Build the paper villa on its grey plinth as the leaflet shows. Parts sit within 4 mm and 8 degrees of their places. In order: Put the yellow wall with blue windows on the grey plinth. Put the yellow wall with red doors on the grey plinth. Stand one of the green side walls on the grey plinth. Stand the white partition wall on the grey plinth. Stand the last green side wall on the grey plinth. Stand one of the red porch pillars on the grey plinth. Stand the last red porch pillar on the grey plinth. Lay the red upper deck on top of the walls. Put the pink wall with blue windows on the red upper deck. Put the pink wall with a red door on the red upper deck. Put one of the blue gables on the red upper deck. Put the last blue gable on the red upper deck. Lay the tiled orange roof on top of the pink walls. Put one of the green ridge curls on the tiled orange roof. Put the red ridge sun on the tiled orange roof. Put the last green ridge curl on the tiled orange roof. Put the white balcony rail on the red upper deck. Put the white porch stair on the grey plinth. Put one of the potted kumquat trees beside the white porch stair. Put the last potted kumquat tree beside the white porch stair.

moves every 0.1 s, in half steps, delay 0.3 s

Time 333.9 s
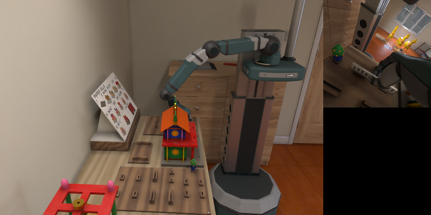C524 R536673581501598519599501489007t516534624i521556626m504556625e570561580

Rt500503499i500497498m500499499
Rt501511496i499494496m501497497
Rt502519493i499490495m501495497
Rt502520492i499488495m501494497
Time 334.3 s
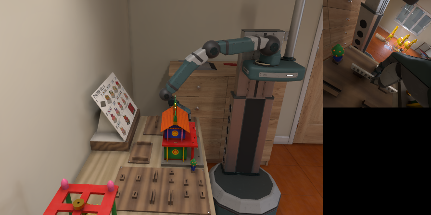C524 R536673581501598519599501489002t515535625i521552626m504553626e570561580

Rm500493497
Rt502518493
Ri498487494
hold
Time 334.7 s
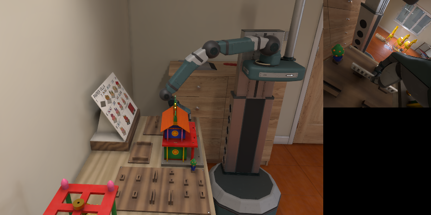C524 R536673581501598519599501489000t515538623i522552625m504553625e570561580

R498494500
R498482500
R500474500
R500474500
R500482500
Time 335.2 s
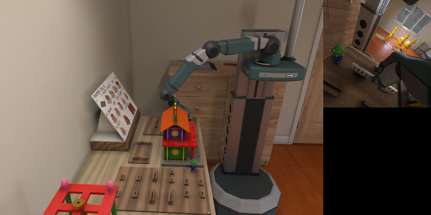C524 R536672581501598519599501489000t515538624i520552625m504553625e570559580

hold
R502498500
hold
hold
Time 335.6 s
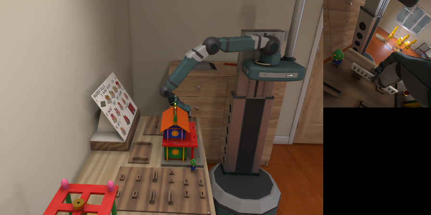C524 R536668581501598519599501489000t515538624i519552625m504553625e570555580

R500486500
R502470500
R509450498501500502500
R517434496
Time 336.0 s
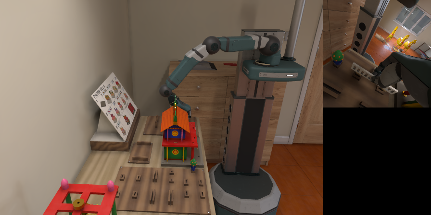C524 R536667581501598519599501489000t515538624i519552625m504553625e570554580

R530420495501500504500
R541416494503502505500
R543424492503502505500
R539442491503500505500
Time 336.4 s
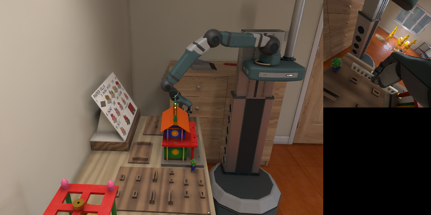C524 R539655581499598520599503489000t515538624i519552625m504553625e573538579

R531464493
R521482497501500502500
R510494501
hold
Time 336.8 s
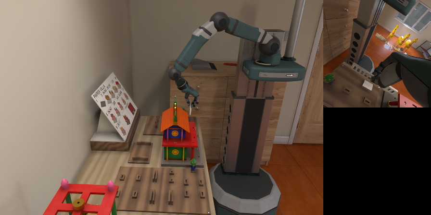C524 R547641579495598522599508489000t515538624i519552625m504553625e579521578

R500500502500500498500
hold
hold
B501500500
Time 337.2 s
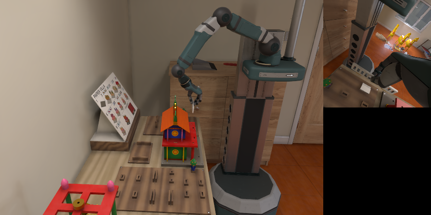C524 R549639579494597522599509489000t515538624i519552625m504553625e580519578

B507500500
Ri500488495m501493496 B519500501
B533500503
B544500504
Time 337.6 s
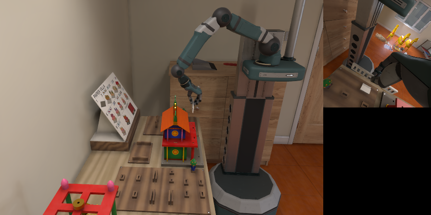C524 R549639579495597522599508489000t515538624i519552625m504553625e580519577

B553500504
B559500504
B562500505
B561500505
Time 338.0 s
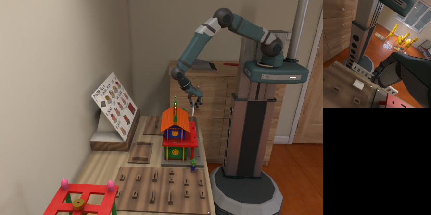C524 R548639563494597522599508489000t515538623i519552625m504552625e579519559

B558500505
R502500501 B551500504
R501500502 B543500504
B531500503
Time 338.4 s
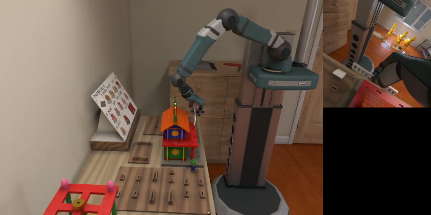C524 R547639534494597522599508491000t515538623i519552625m504552625e578519531

B518500502
hold
hold
hold
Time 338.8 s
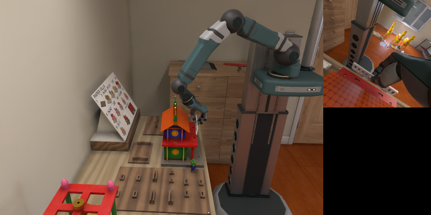C524 R547640516494597522599508492000t515538623i519552625m504552625e577519516

hold
hold
R506504502
R509508505
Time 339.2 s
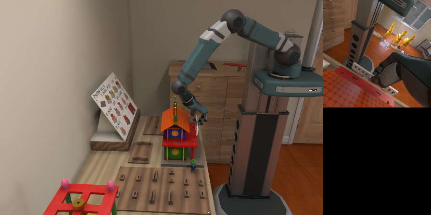C524 R547639516494597522599508492000t515538623i519552625m504552625e577519516

R501512504
R493516504
R493510504500500500500
R496502501
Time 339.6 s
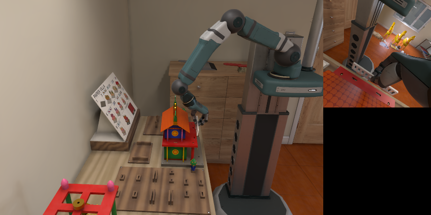C524 R548641517494597522599508492000t515538623i519552625m504552625e577520516

R501500498
hold
R500500500
R493504502499498498500
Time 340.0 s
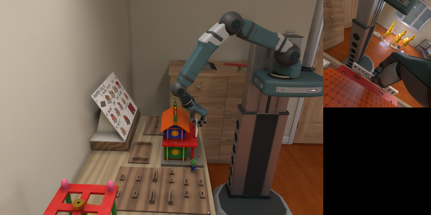C524 R546642517494598521599508491000t515538623i519552625m504552625e576522517

R487508502497496497500
R489514503497496497500
R494514500
R498514499
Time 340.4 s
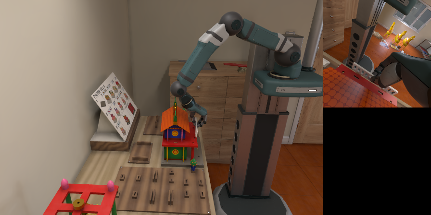C524 R545643517495598520600506493000t515538623i519552625m504552625e575523517

R500514500
hold
hold
hold
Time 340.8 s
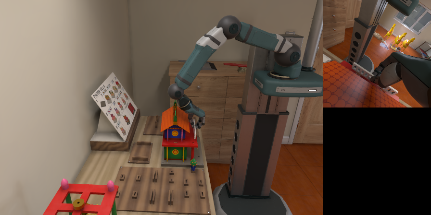C524 R544647517496598519600506494000t515538623i519552625m504552625e574526517

R500504500
R500508500501500498500
R500506500
hold
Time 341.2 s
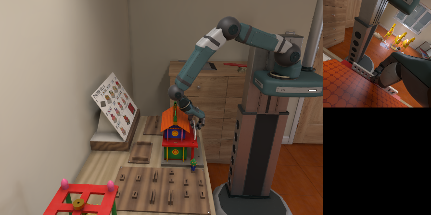C524 R544647517496598519600506494000t515538623i519552625m504552625e574527517

R500500500
hold
Rt499500500i500503500m500505500
Rt499500500i499505501
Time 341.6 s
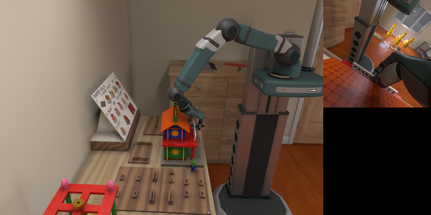C524 R544648517496598520600505494000t515538623i519552625m504552625e573528517

Rt500501500i498505500m501505500
Rt500501500i498505500m501505500
Ri499505500m500505500
Ri500505500m499506500
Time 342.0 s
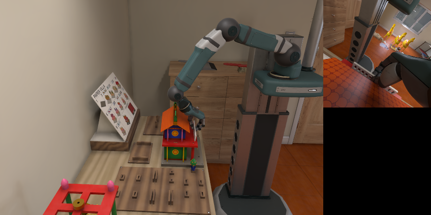C524 R544648517496598520600505494004t514537624i519556626m504557625e573528517

Ri501505500m499505500
Ri501504500
hold
hold
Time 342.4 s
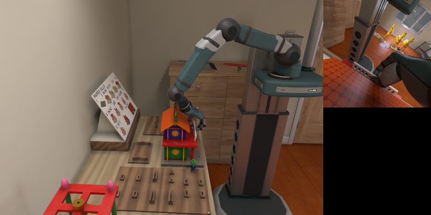C524 R544648517496598520600505494010t514537624i518562625m504563625e573528517

hold
R504488499t501480500i503509500m500509501
R508476500t501464499i503521500m500520501
R517472499503504503500t501463499i502523500m500519501
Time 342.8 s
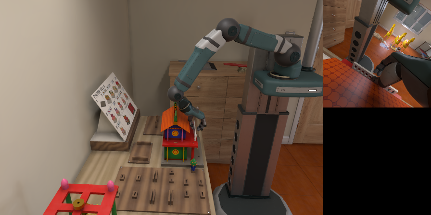C524 R544648517496598520600505494013t514537624i518565625m504565625e573528517

R525474499506510508500m500516500
R525478501513520514500t500490499
R518482501517532519500t500501500
R512482501521540523500t500505501
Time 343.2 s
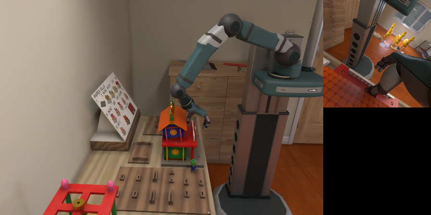C524 R548643517494597522599508491072t516500624i521588626m504586626e576521516

R508484502520546526500
R505484504520550526500
R503486503518550526500
R501486502514552525500
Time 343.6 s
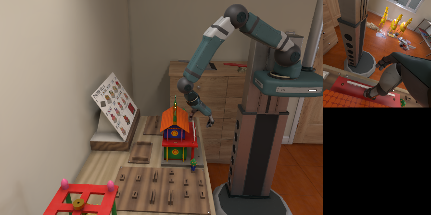C524 R550639518486591539590528466073t515502624i521590626m504590626e581512516

R501486504511552526500
R498488506509554526500
R498488506508554523500
R496488505506554523500
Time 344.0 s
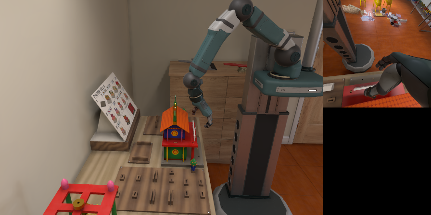C524 R551635519488583554563549439073t515503624i521590626m504591626e586506517

R496488505504556522500
R496486505502556521500
R496486507500556521500
R496488507498556520500
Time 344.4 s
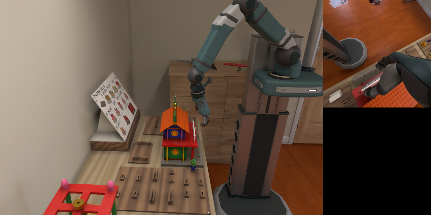C524 R551633520498579561524560423072t515503624i521590626m504591626e590501520

R494488507496556522500
R494488507494556521500
R496488507493556519500
R496488507491556518500
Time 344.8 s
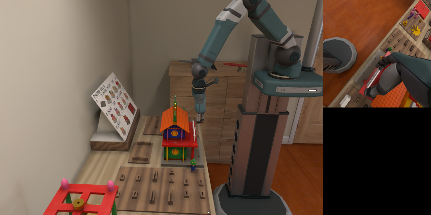C524 R550630521511581558481559422072t515503624i521590626m504591626e594496523

R495488509490556520500
R495488509488556520500
R495488509486554519500
R495488509484554518500
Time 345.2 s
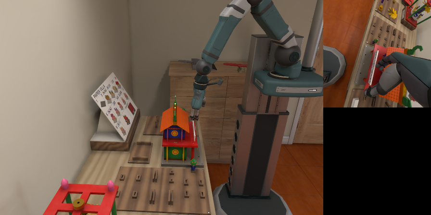C524 R549627523521586546441549435072t515503624i521590626m504591626e598492526

R497488510482554518500
R499488512481554517500
R499490512480554519500
R497490510478552519500
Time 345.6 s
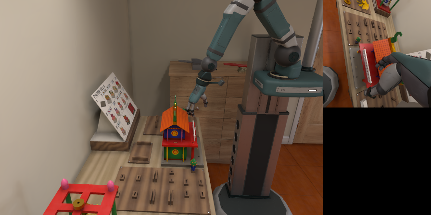C524 R549625524523595522411530465072t515503624i521590626m504591626e602489529

R499490512476550518500
R499492512476550520500
R499492512474550520500
R499494512472548519500
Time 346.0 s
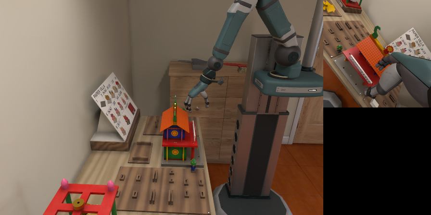C524 R548623525515599501401516495072t515503624i521590626m504591626e605487531

R501494511472546519500
R502496509474538518500
R500498508477532514500
R500502506485522510500
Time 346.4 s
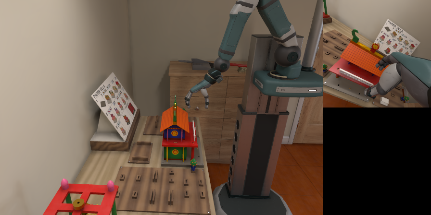C524 R547621526497597478404504529072t515503624i521590626m504591626e605486533

R501504504490512507500
R499502502495506505500
R500500500
hold
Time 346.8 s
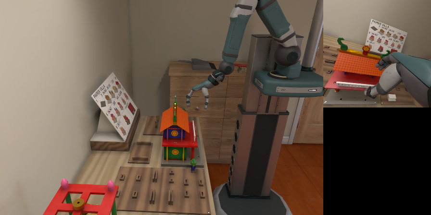C524 R547621527484593467411501546072t515503624i521590626m504591626e603488534

hold
hold
B505500501
B513500501
R501500498 B522500500
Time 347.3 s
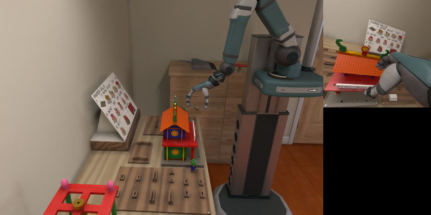C524 R546621527483593467411500546072t515503624i521590626m504591626e603488534

B531500500
B540500500
B547500500
B554500500
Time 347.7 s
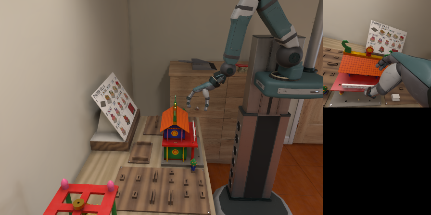C524 R546621519483593467411500546072t515503624i521590626m504591626e603488525

B559500500
B563500500
B566500499
B569500499
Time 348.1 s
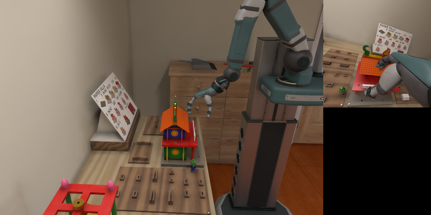C524 R545621496483593467411500546072t515503624i521590626m504591626e602488502

B569500499
B568500499
B566500499
B563500500
